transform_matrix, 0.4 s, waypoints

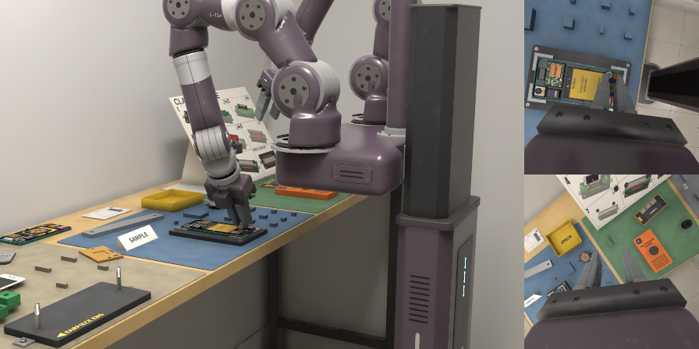R 369 -235 236, 48 -22 -85, -43 -91 -1, 39. L 267 72 41, 2 -55 -84, -100 0 -2, 13. Base. Camera -515 1416 455, 47 -86 -20, -88 -48 0
right matrix: 0.768 -0.425 0.479 0.369 -0.365 -0.905 -0.218 -0.235 0.526 -0.008 -0.850 0.236; gripper: 0.039
left matrix: -0.008 -1.000 0.017 0.267 -0.837 -0.003 -0.547 0.072 0.547 -0.019 -0.837 0.041; gripper: 0.013
base: 0.000 0.000 0.000

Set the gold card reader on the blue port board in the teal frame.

right matrix: 0.768 -0.425 0.479 0.370 -0.365 -0.905 -0.218 -0.235 0.526 -0.007 -0.850 0.236
left matrix: -0.008 -1.000 0.018 0.267 -0.837 -0.003 -0.547 0.072 0.547 -0.019 -0.837 0.035; gripper: 0.010
